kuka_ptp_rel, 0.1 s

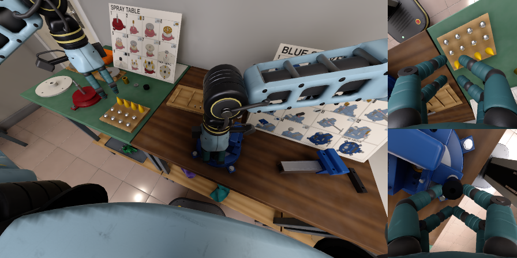R joints 117 20 -99 123 -68 77 86, 292 -2 93, 0 0 -100, -97 -23 0, 24, tips 18 -20 130, 19 20 131, -19 6 125, -19 -6 125. L joints 106 77 -81 111 -77 112 89, 399 350 181, 0 0 -100, 62 79 0, 16, tips 19 17 131, 19 -16 131, -19 -16 131, -19 16 131. Torso joints 617. Base. Camera 123 15 455, 55 11 -83, 19 -98 0

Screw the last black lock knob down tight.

R: PTP_REL {A1 0.60, A2 -0.13, A3 -0.45, A4 -0.01, A5 0.40, A6 -0.46, A7 0.03}
R: GRIP(25.5)
R: SET_thumb({thumb_x 0.0, thumb_y -3.8, thumb_z 0.6})
R: SET_index({index_x 0.0, index_y 5.6, index_z 1.0})
R: SET_middle({middle_x 0.0, middle_y 3.9, middle_z 0.8})
R: SET_ring({ring_x 0.0, ring_y -3.8, ring_z 0.8})
